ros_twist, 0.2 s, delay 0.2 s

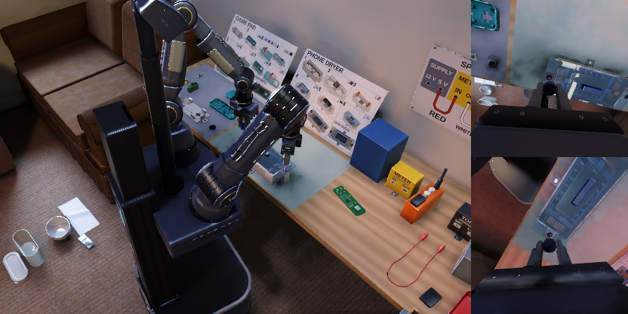R 392 -103 906, 0 0 -100, 62 79 0, 25. L 343 134 906, 0 0 -100, 37 -93 0, 25. Base. Camera -296 -962 2010, 34 62 -71, 88 -48 0

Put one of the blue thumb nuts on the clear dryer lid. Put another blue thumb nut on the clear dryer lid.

right_twist: {linear: {x: -0.002, y: 0.005, z: -0.023}, angular: {x: 0.00, y: 0.00, z: 0.00}}
right_gripper: {position: 0.000}
left_twist: {linear: {x: -0.002, y: -0.004, z: -0.023}, angular: {x: 0.00, y: 0.00, z: 0.00}}
left_gripper: {position: 0.000}
cmd_vel: {linear: {x: 0.000, y: 0.000}, angular: {z: 0.00}}
